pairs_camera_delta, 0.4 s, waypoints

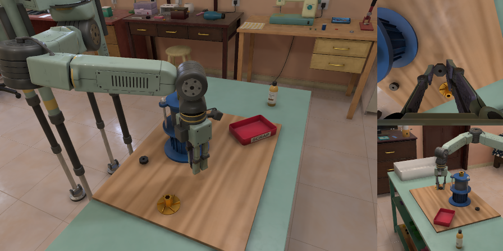R 20 100 699, 6 81 58, 55 46 -70, 27. Base. Camera 572, -6 -81 -58

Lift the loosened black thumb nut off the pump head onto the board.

position x=+3 y=+42 z=+30 rotation rx=+0.2 ry=+8.2 rz=+5.7 grip=-27 | base forward=+0 left=+0 turn_left=+0.0
